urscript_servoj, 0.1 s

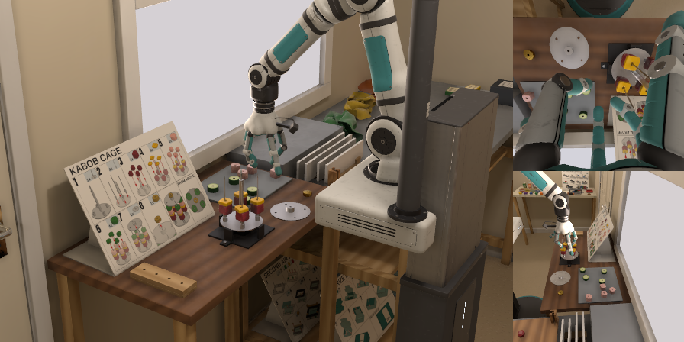R joints 4 9 127 1 43 -42, 464 -24 1047, 1 2 -100, 80 59 2, 40, tips 0 -28 147, 110 -36 131, 16 23 147, -16 22 147, -112 -37 130. Torso joints 754. Base. Camera -640 1687 1918, 50 -76 -41, -84 -55 0
servoj([0.0726, 0.1572, 2.2183, 0.0243, 0.7575, -0.7266])
rq_move(190)
set_thumb([0.000, -0.028, 0.147])
set_index([0.110, -0.036, 0.131])
set_middle([0.016, 0.023, 0.147])
set_ring([-0.016, 0.022, 0.147])
set_little([-0.112, -0.037, 0.130])
set_torso([0.754])
set_base([0.000, 0.000, 0.0000])

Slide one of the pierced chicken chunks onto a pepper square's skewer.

servoj([0.1806, 0.2435, 2.1372, 0.0168, 0.7519, -0.8286])
rq_move(189)
set_index([0.114, -0.037, 0.128])
set_ring([-0.017, 0.022, 0.147])
set_little([-0.112, -0.036, 0.130])
